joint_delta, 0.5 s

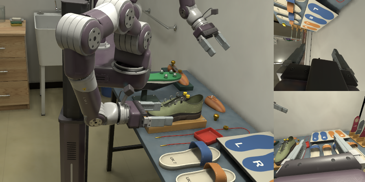R joints 120 55 31 118 -129 -70 157, 171 -323 1080, 97 23 -7, 23 -97 8, 94. L joints -6 14 12 136 128 43 10, 442 25 1202, 57 -60 -56, 77 63 10, 94. Torso joints 867. Base. Camera -2 -1139 1563, 9 89 -44, 99 -5 10

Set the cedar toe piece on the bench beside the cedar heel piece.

L552466454515232414469500 B500500500
